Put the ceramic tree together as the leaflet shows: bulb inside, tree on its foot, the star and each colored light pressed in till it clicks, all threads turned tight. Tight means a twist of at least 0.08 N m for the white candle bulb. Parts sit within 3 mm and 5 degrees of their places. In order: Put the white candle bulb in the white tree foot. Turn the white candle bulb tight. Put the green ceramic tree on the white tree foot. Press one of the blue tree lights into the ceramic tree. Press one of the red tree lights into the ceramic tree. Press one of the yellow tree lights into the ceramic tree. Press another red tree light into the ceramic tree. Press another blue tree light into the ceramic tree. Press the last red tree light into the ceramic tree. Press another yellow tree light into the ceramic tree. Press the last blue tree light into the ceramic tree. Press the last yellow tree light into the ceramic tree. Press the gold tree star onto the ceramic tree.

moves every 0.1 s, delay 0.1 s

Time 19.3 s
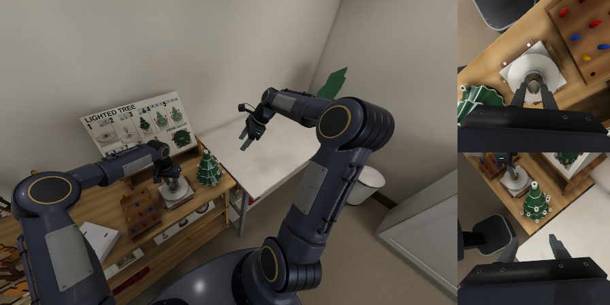C545 R515620383456590498497500600064e558544311 L432665360500600500400500507034e404577293

L500500499500488500500
L500501498500472500500
L500501498500458500500
L499500499500448500500
L499499499500443500500
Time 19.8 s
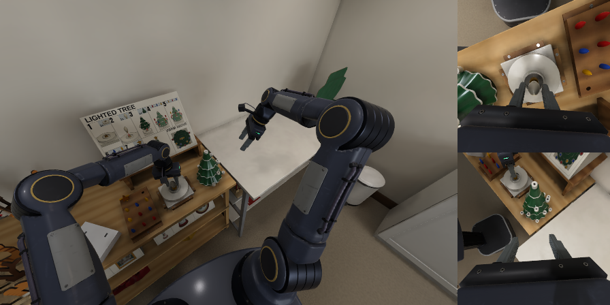C545 R515620383456590498497500600064e558544311 L432665360500600500404500472034e406575293

L500499499500442500500
L500500499500441500500
L500499499500442500500
L500499499500441501500
L500499499500442501500
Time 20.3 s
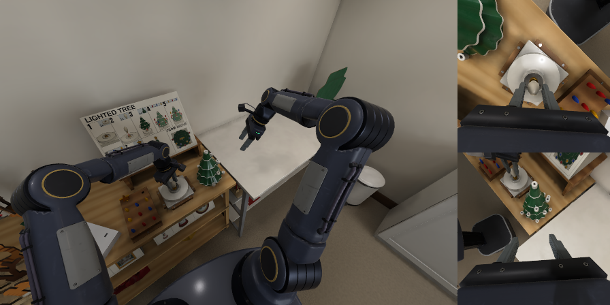C545 R515620383456590498497500600064e558544311 L432665360500600500476500403034e412570293

L499499499500443500500
L499499499500442500500
L500499499500442500500
L500499499500442500500
L500499498500442500500
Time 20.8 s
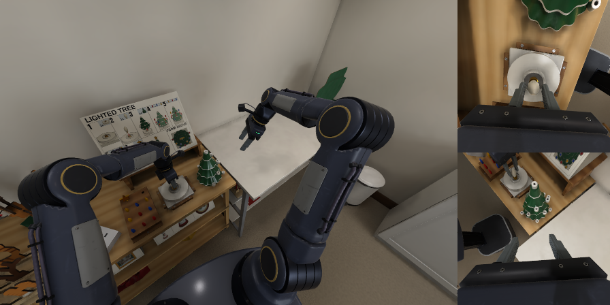C545 R515620383456590498497500600064e558544311 L432665360500600500572500431034e421566294

L500500499500442500500
L499500499500441500500
L499499499500442500500
L500499499500442500500
L500499499500442500500
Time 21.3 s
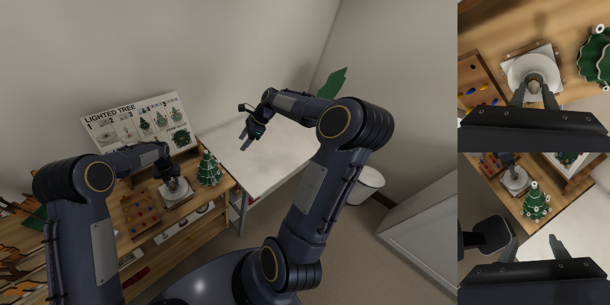C545 R515620383456590498497500600064e558544311 L432665360500600500593500538034e431563295

L500500498500442500500
L500499498500442500500
L499499498500443500500
L499499499500442500500
L500500499500441500500
